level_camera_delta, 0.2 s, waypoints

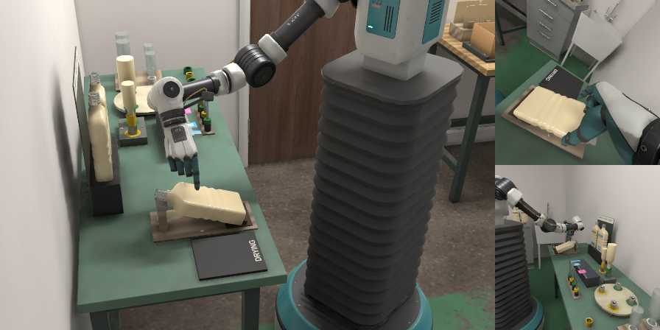R -131 837 1284, 13 99 5, 26 1 -97, 60, tips 15 -5 125, 15 97 125, 6 43 74, -10 40 66, -21 39 60. Base. Camera 987, 1 53 85, 100 -1 0

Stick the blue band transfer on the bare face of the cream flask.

R496499548495483508484t500511500i500487500m500500501r500500500l500500500 B500500500
